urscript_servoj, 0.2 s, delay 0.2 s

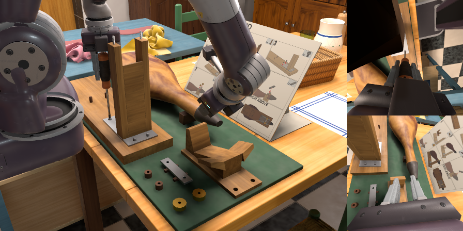R joints 18 11 71 69 68 53 10, 450 -139 923, 24 70 -67, 94 -1 33, 30. L joints -14 3 34 124 0 19 -99, 302 127 950, -1 0 -100, -92 39 1, 30. Torso joints 729. Base. Camera -29 -690 1310, 49 72 -50, 82 -57 -1
servoj([0.3066, 0.1959, 1.2415, 1.2080, 1.1823, 0.9265, 0.1724]) # right
rq_move(174) # right
servoj([-0.2487, 0.0448, 0.5937, 2.1707, -0.0014, 0.3395, -1.7214]) # left
rq_move(174) # left
set_torso([0.729])
set_base([0.000, 0.000, 0.0000])

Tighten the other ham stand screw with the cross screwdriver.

servoj([0.3066, 0.1962, 1.2408, 1.2078, 1.1818, 0.9267, 0.1733]) # right
servoj([-0.2414, 0.0358, 0.6016, 2.1819, 0.0118, 0.3198, -2.2636]) # left
rq_move(255) # left
set_base([0.000, 0.000, 0.0002])
